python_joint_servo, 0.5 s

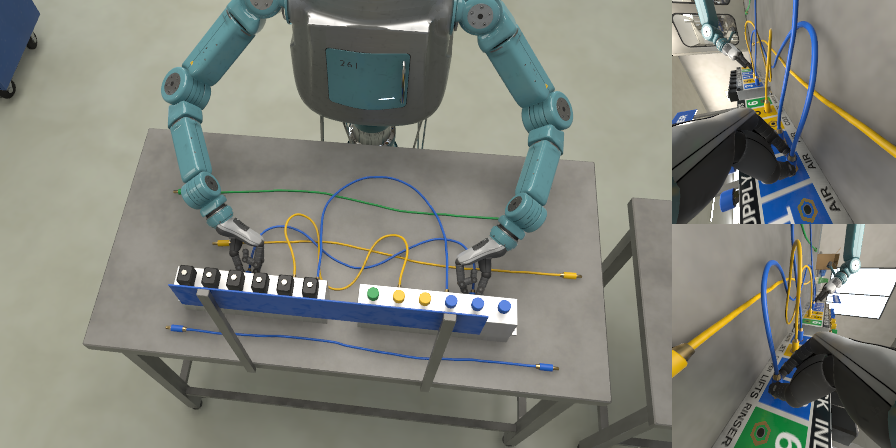R joints 43 44 -44 83 88 -38 -102, 605 -230 50, 76 4 -65, -5 100 0, 2, tips 17 36 124, 16 60 125, 7 45 63. L joints 30 42 -24 86 79 -43 -102, 597 288 50, 78 6 -62, -7 100 0, 2, tips 9 -34 124, 17 -55 126, 6 -45 63. Torso joints 356. Base. Camera 1147 112 1427, -45 -10 -89, -13 99 -4
right.servo_j([0.753, 0.768, -0.773, 1.452, 1.539, -0.655, -1.784])
right.gripper.move(0.002)
right.move_thumb(0.017, 0.036, 0.124)
right.move_index(0.016, 0.060, 0.125)
right.move_middle(0.007, 0.045, 0.063)
left.servo_j([0.526, 0.734, -0.419, 1.505, 1.382, -0.744, -1.786])
left.gripper.move(0.002)
left.move_thumb(0.009, -0.034, 0.124)
left.move_index(0.017, -0.055, 0.126)
left.move_middle(0.006, -0.045, 0.063)
torso.move(0.356)
base.move(0.000, 0.000, 0.000)

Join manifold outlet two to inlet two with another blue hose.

right.servo_j([0.817, 0.691, -0.744, 1.281, 1.657, -0.755, -1.990])
right.gripper.move(0.000)
right.move_thumb(0.019, 0.067, 0.109)
right.move_index(0.022, 0.029, 0.109)
right.move_middle(0.007, 0.045, 0.062)
left.servo_j([0.626, 0.679, -0.422, 1.330, 1.508, -0.828, -1.991])
left.gripper.move(0.000)
left.move_thumb(0.018, -0.065, 0.112)
left.move_index(0.022, -0.026, 0.111)
left.move_middle(0.006, -0.045, 0.062)
base.move(0.000, 0.000, -0.002)
